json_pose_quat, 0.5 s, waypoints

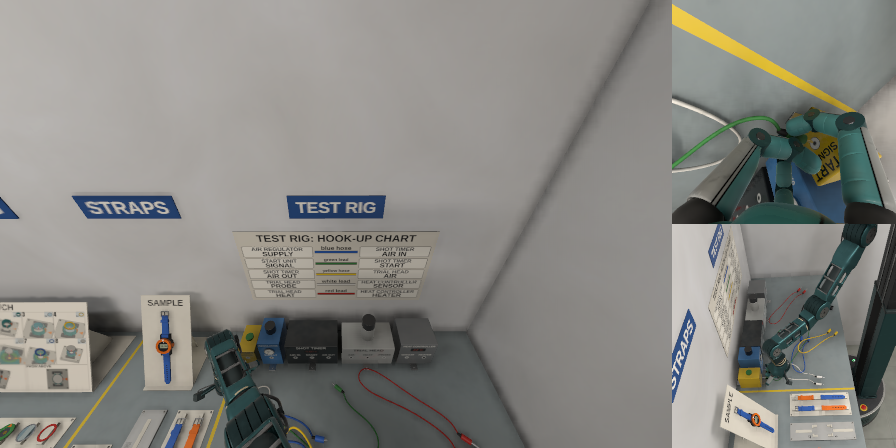R 476 312 824, 41 1 -91, 91 3 41, 20, tips 0 30 106, 10 6 133, -11 7 134. Base. Head 0 33. Camera 119 0 1668, 84 0 -55, 0 -100 0
{"arm": {"position": [0.476, 0.312, 0.824], "rotation": [0.146, 0.678, 0.704, 0.150], "gripper": 0.020, "thumb": [0.000, 0.030, 0.106], "index": [0.010, 0.006, 0.133], "middle": [-0.011, 0.007, 0.134]}, "base": [0.000, 0.000, 0.000], "head": [-0.001, 0.579]}

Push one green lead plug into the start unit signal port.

{"arm": {"position": [0.486, 0.310, 0.822], "rotation": [0.148, 0.688, 0.695, 0.148], "gripper": 0.005, "index": [-0.005, -0.003, 0.119], "middle": [0.004, -0.002, 0.119]}}
